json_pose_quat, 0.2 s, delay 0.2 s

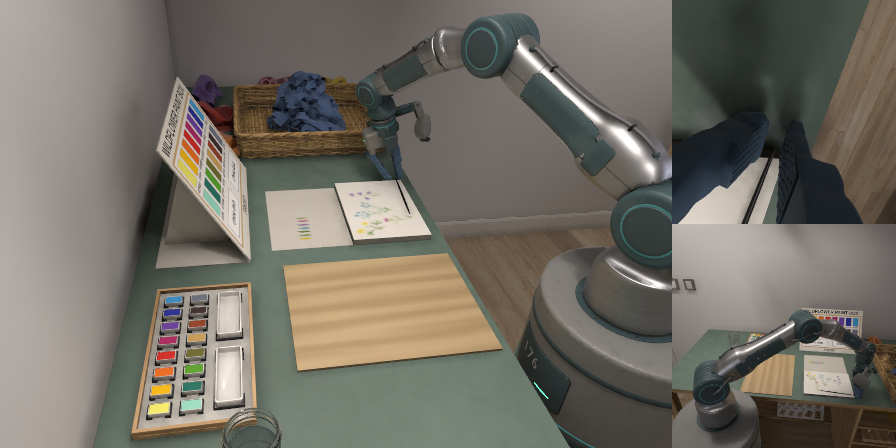R 261 -636 24, -30 0 -95, -95 1 30, 14. Base. Camera 654 554 671, -16 -82 -55, -98 17 4
{"arm": {"position": [0.261, -0.636, 0.024], "rotation": [0.108, 0.697, -0.701, -0.108], "gripper": 0.014}, "base": [0.000, 0.000, 0.000]}

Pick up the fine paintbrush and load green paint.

{"arm": {"position": [0.258, -0.634, 0.014], "rotation": [0.108, 0.697, -0.701, -0.107]}}
